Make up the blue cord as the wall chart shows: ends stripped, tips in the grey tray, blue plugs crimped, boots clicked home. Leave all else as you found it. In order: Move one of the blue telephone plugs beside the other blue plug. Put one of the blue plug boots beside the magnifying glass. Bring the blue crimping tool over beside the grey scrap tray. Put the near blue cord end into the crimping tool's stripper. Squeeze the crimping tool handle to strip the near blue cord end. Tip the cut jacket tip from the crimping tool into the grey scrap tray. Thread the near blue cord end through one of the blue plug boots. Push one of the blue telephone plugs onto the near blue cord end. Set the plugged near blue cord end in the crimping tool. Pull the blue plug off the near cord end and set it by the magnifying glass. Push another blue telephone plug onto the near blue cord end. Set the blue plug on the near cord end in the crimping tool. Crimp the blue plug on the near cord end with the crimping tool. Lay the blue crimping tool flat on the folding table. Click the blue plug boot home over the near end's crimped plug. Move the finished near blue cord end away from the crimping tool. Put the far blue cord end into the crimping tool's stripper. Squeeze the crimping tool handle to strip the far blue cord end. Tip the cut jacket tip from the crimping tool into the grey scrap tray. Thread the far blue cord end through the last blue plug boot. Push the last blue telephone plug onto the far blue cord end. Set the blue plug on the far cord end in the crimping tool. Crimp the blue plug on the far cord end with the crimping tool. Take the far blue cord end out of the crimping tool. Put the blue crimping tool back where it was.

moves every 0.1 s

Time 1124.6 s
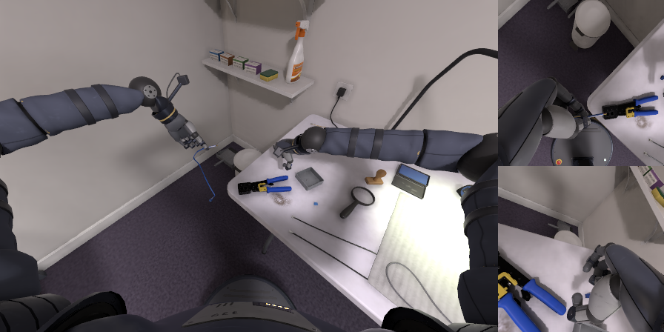C550 R533624366500600500458500591020t517522607i517572608m506544574r490540566l478539560e607551302 L462596359568559456521427435000t516459624i517446626m506455562r490457556l478458551e385541300 E502550

R519510517500481500500t501508500i501495500
R519510518500481500500i501495500
R519510518500481500500t500499499i501496498l501500499
R519511517501481500500t500496499i500498500l501500500
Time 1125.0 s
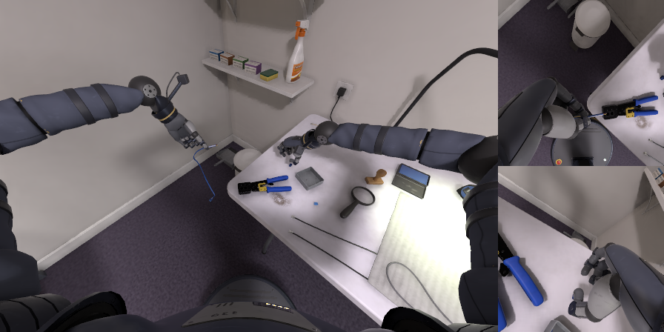C550 R541628374500600500434500576013t517526606i518565607m506544574r490540566l479539559e608552301 L462596359568559456521427435000t516459624i517446626m506455562r490457556l478458551e385541299 E502550

R519511517501481500500t500501500
R519510516500482500500
R511506510500488500500t500502500i500498500
Rt501508497i502491496m500500498r500501498l500501498
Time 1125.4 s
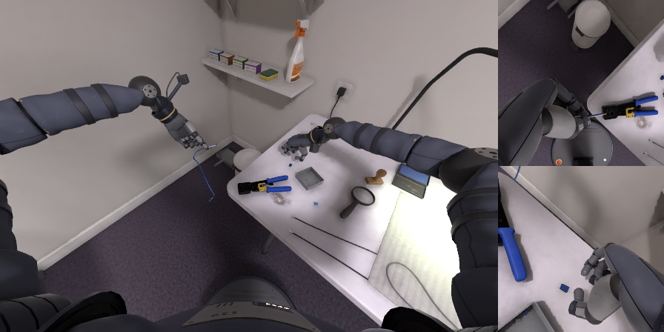C550 R547632379500600500420500560011t517528606i518564608m506544574r490540566l479539560e607560302 L462596359568559456521427435000t516459624i517446626m506455562r490457556l478458551e385541299 E502550

R500500500t500501500i500499500m500500501r500501500l500501500
Ri499503501m500500501r500500501
R500501500l500500501
R499507499500501500500
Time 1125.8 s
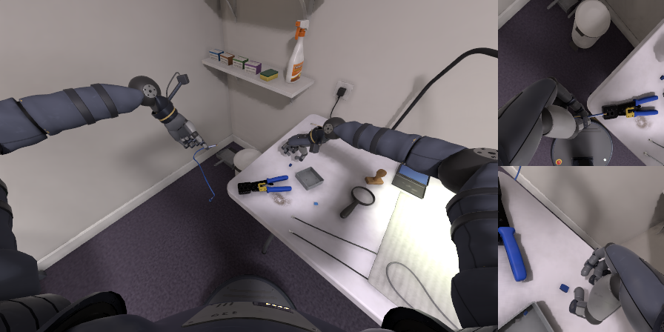C550 R547632380500600500420500560010t517529606i517565608m506544574r490540566l478540560e607560302 L462596359568559456521427435000t516459624i517446626m506455562r490457556l478458551e385541299 E502550

R499514498500502500500
R499519498
R500521499
R500519500
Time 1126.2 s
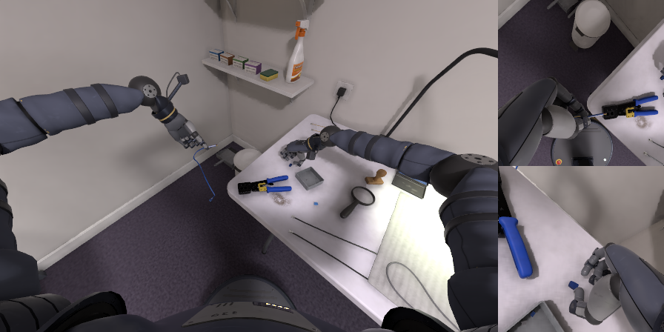C550 R547640379500600500421500562010t517529606i517565608m506544574r490540566l478540560e606564302 L462596359568559456521427435000t516459624i517446626m506455562r490457556l478458551e385541299 E502550

R500514500
R500508500
R500505500e498500501
R500503500 Lt503491497i502511496
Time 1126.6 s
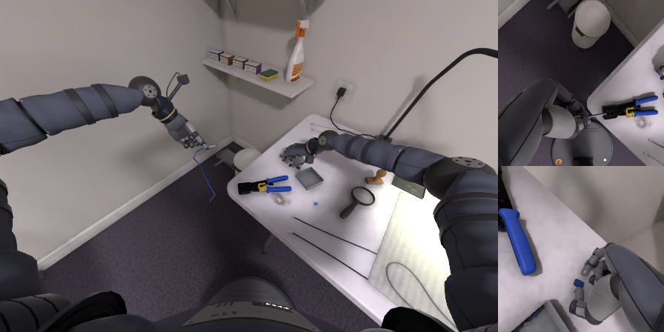C550 R547644379500600500421500562010t517529606i517565608m506544574r490540566l478540560e604567302 L462596359568559456521427435000t516459624i517446626m506455562r490457556l478458551e385541300 E502550

R500501500
hold
hold
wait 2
R500500500
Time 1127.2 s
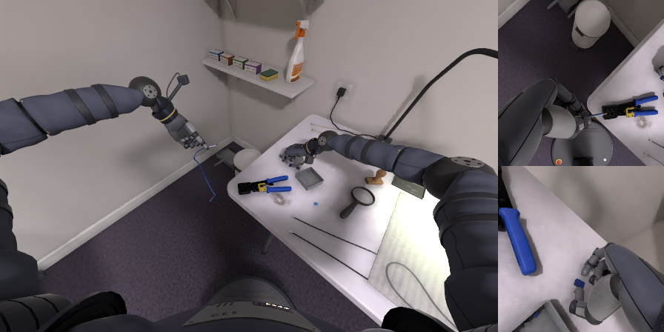C550 R547644379500600500421500562010t517529606i517565608m506544574r490540566l478540560e604567303 L462596359568559456521427435000t517459624i518446626m506454562r490457556l478458551e385541299 E502550

R500501500
R500502500
hold
R500501500
hold
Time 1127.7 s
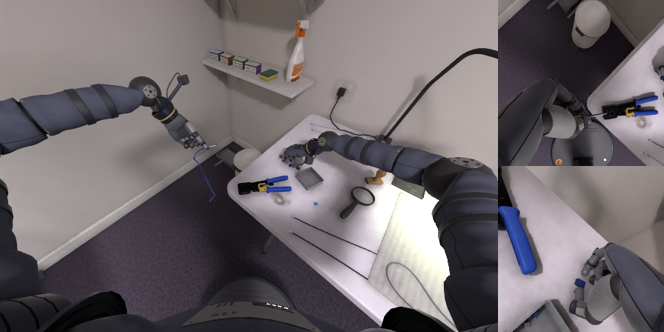C550 R547645379500600500421500562010t517529606i517565608m506544574r490540566l478540560e604567303 L462596359568559456521427435000t517459624i518446626m506455562r490457556l478458551e385541300 E502550

hold
Rt500504500i500496500
Rt500505500i500495500
hold
Ri500495500
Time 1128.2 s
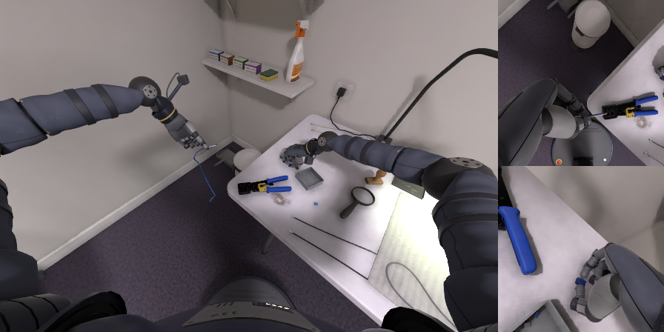C550 R547645379500600500421500562004t517533607i518561608m506544574r490540566l478540560e604567303 L462596359568559456521427435000t517459624i518446626m506455562r490457556l478458551e385541300 E502550

Rt500501500i500495500
Rt500502500i500495500
Rt501503500i501495500
Rt500500499i500499499
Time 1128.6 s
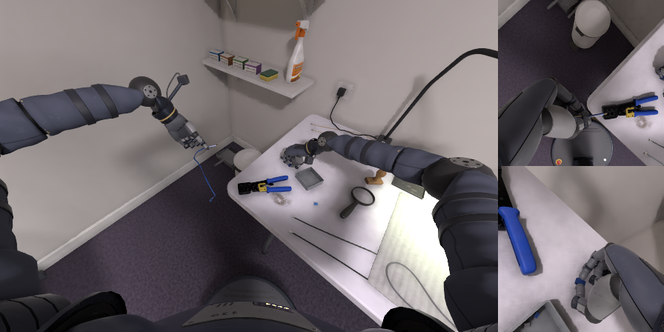C550 R547645379500600500421500562001t517535607i519557608m506544574r490540566l478540560e604567303 L462596359568559456521427435000t517459624i518446626m506455562r490457556l478458551e385541300 E502550

R500502499t501502498i501497498m500500497r500501498l501500498
Rr500500497
Rt501504498i501496499m500500497r500500497l501500497
Rm500500497r500500497
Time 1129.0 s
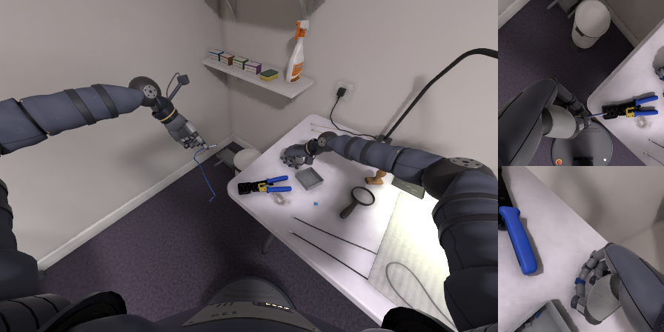C550 R547645379500600500421500562001t518535606i519556607m506544571r490540563l479540557e604567303 L462596359568559456521427435000t517459624i518446626m506455562r490457556l478458551e385541300 E502550

R501502500m500500497r500500497l500500498
Rm500500497r500500497l500500498
R501501500
Rm500500497r500501498l501501498
hold
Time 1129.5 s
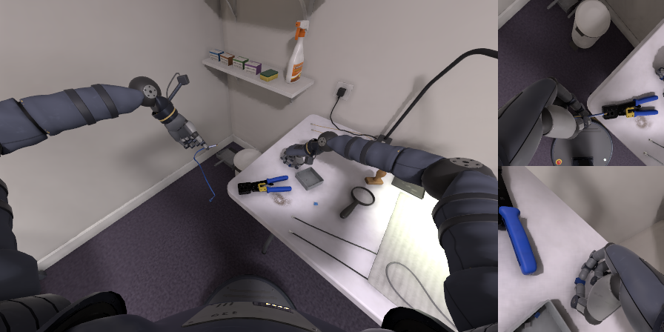C550 R547645379500600500421500562001t518535606i519556608m506544567r490540560l479540554e604567303 L462596359568559456521427435000t517459624i518446626m506455562r490457556l478458551e385541300 E502550

hold
Rt500503499m500501499r500501499l500501498
hold
hold
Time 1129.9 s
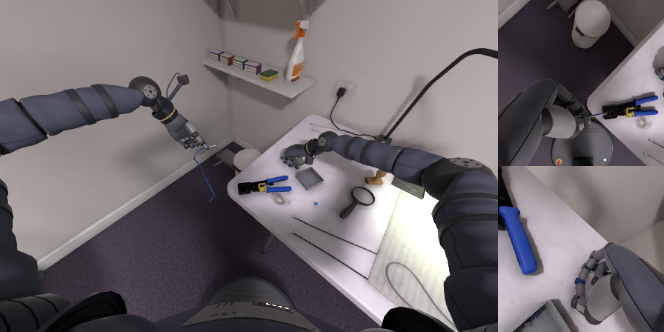C550 R547645379500600500421500562001t518535606i519556608m506545565r490541558l479541552e604567303 L462596359568559456521427435000t517459624i518446626m506455562r490457556l478458551e385541300 E502550

R500497500
R500493500
R500491500
R500490500
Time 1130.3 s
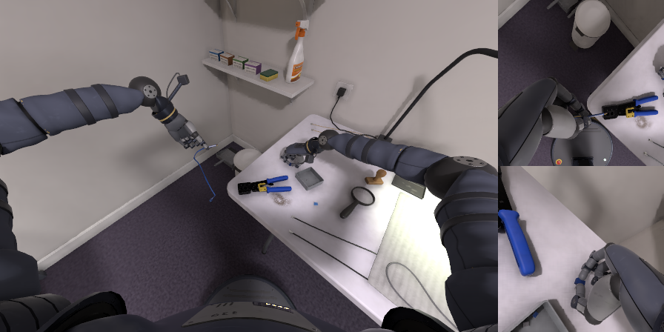C550 R547643379500600500421500562001t518535606i519556608m506545565r490542558l479542552e605566302 L462596359568559456521427435000t517459624i518446626m506455562r490457556l478458551e385541299 E502550

R500487500
R500486500
R500491500
hold
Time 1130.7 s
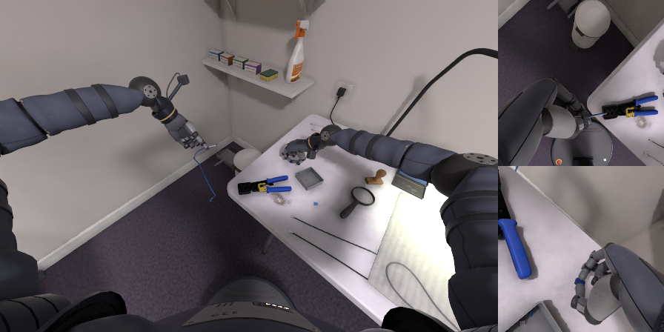C550 R547638379500600500421500562001t518535606i519556608m506545565r490542558l479542552e606564302 L462596359568559456521427435000t517459624i518446626m506455562r490457556l478458551e385541300 E502550

hold
Rt500504499i500496498r500501499
hold
Rt501506498i501494497
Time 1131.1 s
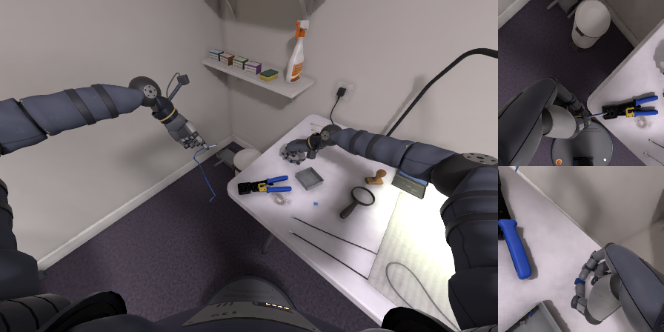C550 R547638379500600500421500562001t517535606i519556608m506545565r490542557l479542552e606563302 L462596359568559456521427435000t517459624i518446626m506455562r490457556l478458551e385541299 E502550

Ri501493496m500500499r499501499
Rt501507497
Rm500500499l500500499
Rm500500499r500500499
R500499500
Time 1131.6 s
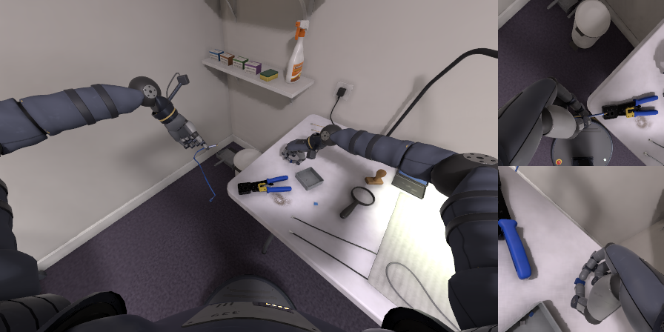C550 R547638379500600500421500562001t518535607i518556608m506545563r490543556l478542551e606564302 L462596359568559456521427435000t517459624i518446626m506455562r490457556l478458551e385541299 E502550

hold
hold
R501487499505505503500 L514499509
R502473498510509505500 L528499518500499500500
R505468496512511506500e524476482 L535499519
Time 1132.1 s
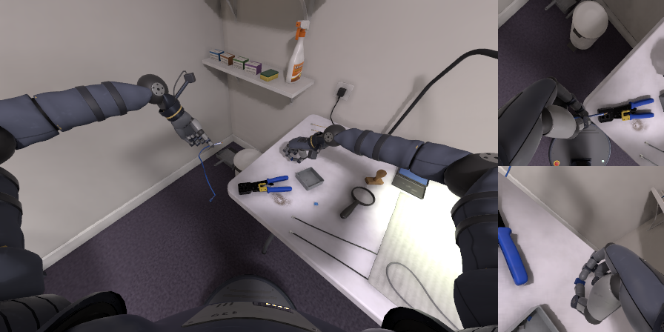C550 R548632379497600508426493567001t518535607i518556608m506545563r490543556l478542551e611560299 L468596363568559456521427436000t517459624i518446626m506455562r490457556l478458551e391541304 E502550

R505469494512511507500e520477484 L536499517
R504469493512510507500e520484481 L536498514
R504470492512510506500 L537498511
R506471491511510506500 L538499507e527497515
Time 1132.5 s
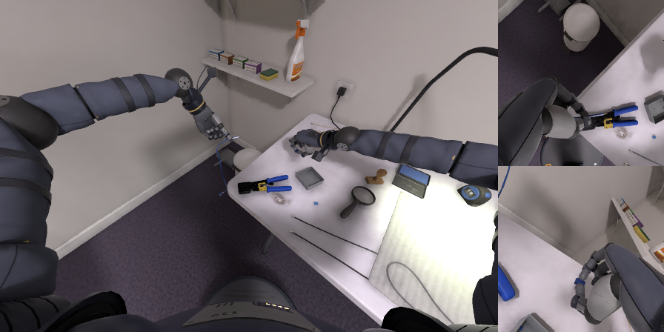C550 R549618377490596527438473574001t518535607i518556608m506545563r490543556l478542551e620553290 L484595369568559456522426436000t517459624i518446626m506455562r490457556l478458551e403541313 E502550

R508470491512510507500 L539499503e526495513
R509472489512511507500 L539499498e525496511
R509474486512511506500 L538499495500499500500e523498509
R508474484512511506500 L537498491e521494507
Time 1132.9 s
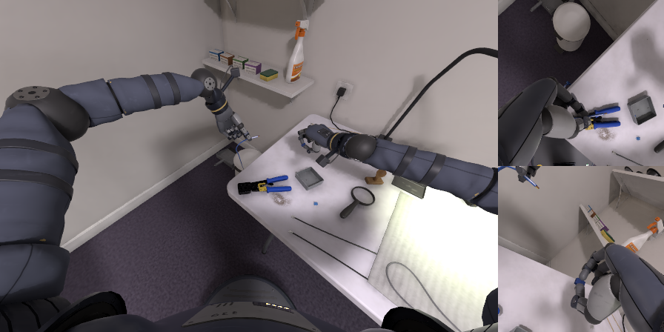C550 R552606373487588545454454576001t518535607i518556608m506545563r490543556l478542551e627562278 L501595369568559456522427436000t517459624i518446626m506455562r490457556l478458551e414540318 E502550

R506476482512511506500 L536499486e519495506
R498481479512510506500 L535500482e518495505
R489486478512510506500 L533500480501499500500
R479493482512511506500 L531500478
